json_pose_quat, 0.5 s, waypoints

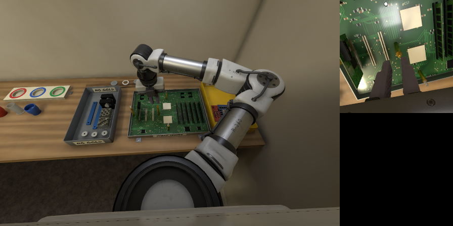R 649 51 941, 1 -9 -100, 2 -100 9, 16. Base. Head -2 54. Camera 243 -3 1411, 58 -2 -81, -4 -100 0
{"arm": {"position": [0.649, 0.051, 0.941], "rotation": [0.047, 0.999, 0.009, 0.002], "gripper": 0.016}, "base": [0.000, 0.000, 0.000], "head": [-0.039, 0.951]}

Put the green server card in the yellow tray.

{"arm": {"position": [0.649, 0.142, 0.935], "rotation": [0.001, 1.000, 0.010, 0.000]}, "head": [-0.036, 0.946]}
